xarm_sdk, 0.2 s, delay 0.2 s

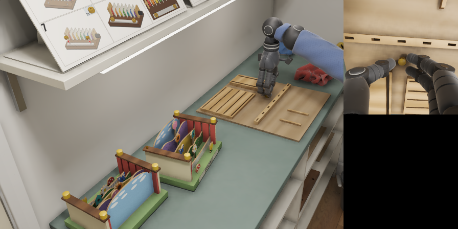R 390 -876 861, 0 0 -100, 72 69 1, 22, tips 0 -23 177, 15 22 179, -15 22 178. Base. Camera 984 385 1595, -12 -84 -52, -98 19 -7
arm.set_servo_cartesian([390.2, -875.8, 860.7, 179.7, 0.0, 133.8])
arm.set_gripper_position(122)
arm.move_thumb(0.0, -22.7, 177.0)
arm.move_index(15.2, 21.5, 178.5)
arm.move_middle(-15.2, 21.7, 178.5)
base.move(0.0, 0.0, 0.0)

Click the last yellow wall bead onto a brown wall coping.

arm.set_servo_cartesian([389.7, -876.4, 850.0, 179.7, 0.1, 133.8])
arm.set_gripper_position(121)
arm.move_thumb(0.0, -22.8, 177.2)
arm.move_index(15.2, 21.5, 178.7)
arm.move_middle(-15.2, 21.6, 178.7)
